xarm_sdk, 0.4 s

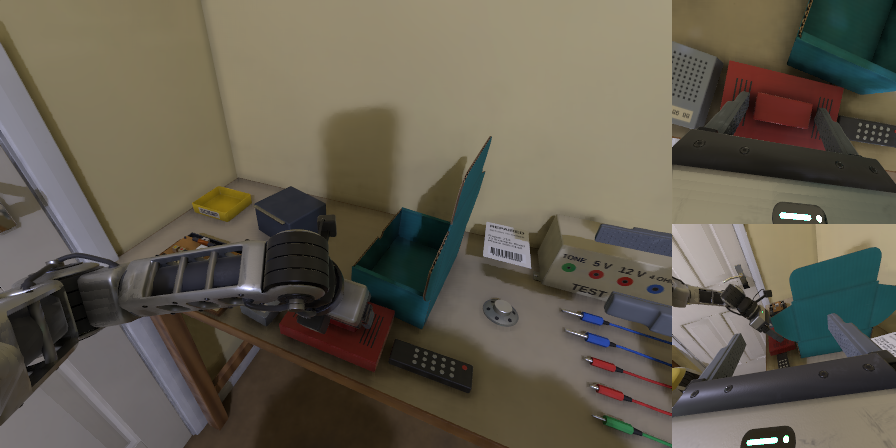R 445 -113 228, 8 99 -9, 100 -8 -2, 110. L 406 175 46, 49 2 -87, 4 -100 0, 88. Base. Head 26 36. Camera 119 38 444, 73 36 -59, 44 -90 0
right.set_servo_cartesian([444.5, -113.1, 228.5, -167.2, -84.8, 72.4])
right.set_gripper_position(850)
left.set_servo_cartesian([405.5, 175.1, 46.5, 179.9, -29.1, 2.1])
left.set_gripper_position(680)
base.move(0.0, 0.0, 0.0)
head.move(26.1, 36.0)

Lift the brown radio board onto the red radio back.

left.set_servo_cartesian([412.8, 208.9, 94.8, 179.9, -29.1, 2.0])
left.set_gripper_position(392)
base.move(-0.2, 0.0, 0.0)
